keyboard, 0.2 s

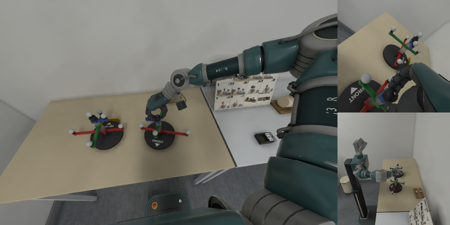R -53 445 318, 0 100 0, -100 0 -10, 24, tips 15 27 124, 23 67 125, 5 65 125, -10 43 55, -22 42 51. Base. Head -8 52. Camera 631, 0 79 61, 100 0 0

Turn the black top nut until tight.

> s2 q11 z3 thumb 0 -3 0 index 0 3 0 middle 0 3 0
